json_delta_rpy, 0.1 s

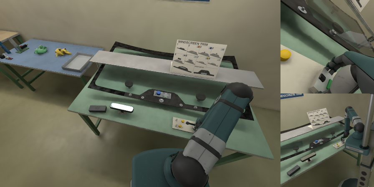R 395 -323 834, -4 -6 -100, 77 -64 0, 52, tips 15 14 124, 24 81 125, 6 81 125. Base. Camera 17 169 1749, 64 -3 -77, -5 -100 0

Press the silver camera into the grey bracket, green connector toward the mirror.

{"arm": {"position": {"x": 0.6, "y": -0.4, "z": -1.0}, "rotation": {"roll": 1.8, "pitch": -1.9, "yaw": -3.7}, "grip": 0.38, "thumb": {"thumb_x": -0.1, "thumb_y": -1.1, "thumb_z": 1.0}, "index": {"index_x": 0.0, "index_y": 0.9, "index_z": 0.9}, "middle": {"middle_x": 0.0, "middle_y": 1.0, "middle_z": 1.0}}}
